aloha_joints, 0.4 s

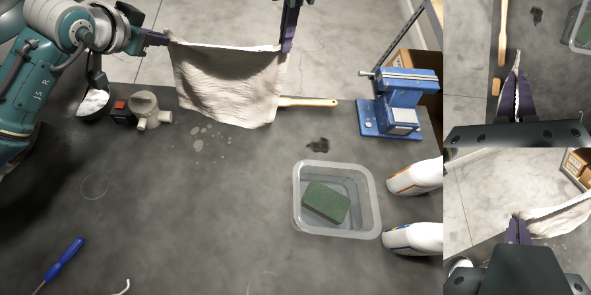R joints 76 -14 -72 97 86 -65 4, 132 239 1056, -33 66 -68, 94 28 -18, 3. L joints 70 78 -40 91 85 -115 -110, 304 419 1059, 9 0 -100, 86 -50 8, 4. Torso joints 560. Camera 539 72 1411, -35 27 -90, 63 78 -1
[1.224, 1.356, -0.704, 1.595, 1.482, -2.012, -1.912, 0.05, 1.319, -0.246, -1.263, 1.695, 1.497, -1.143, 0.074, 0.03, 0.560]

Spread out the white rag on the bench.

[1.472, 1.324, -1.013, 1.567, 1.549, -1.932, -1.918, 0.01, 1.384, -0.194, -1.247, 1.733, 1.529, -1.235, 0.080, 0.01, 0.558]
